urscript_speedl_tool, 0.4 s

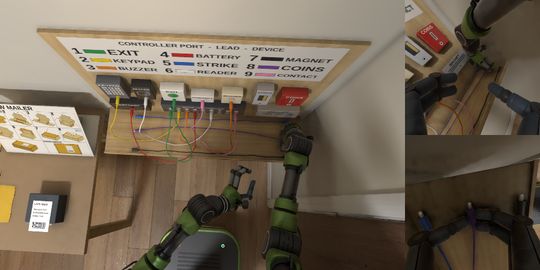R 327 1268 260, 0 100 0, -14 0 -99, 7, tips 0 -13 129, 12 11 131, -12 10 130. L 157 1095 96, 67 20 72, 42 69 -59, 48, tips 0 33 130, 12 -32 131, -12 -32 130. Base. Camera 1268, -2 98 22, 100 2 0

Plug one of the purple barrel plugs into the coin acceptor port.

speedl(in_tool([0.000, 0.001, -0.005, 0.00, 0.00, 0.00]), a=5) # right
rq_move(255) # right
set_thumb([0.000, 0.000, 0.000]) # right
set_index([0.000, 0.000, 0.000]) # right
set_middle([0.000, 0.000, 0.000]) # right
speedl(in_tool([0.000, 0.000, 0.000, 0.00, 0.00, 0.00]), a=5) # left
rq_move(158) # left
set_thumb([0.000, 0.000, 0.000]) # left
set_index([0.000, 0.000, 0.000]) # left
set_middle([0.000, 0.000, 0.000]) # left
set_base([0.000, 0.000, 0.000])
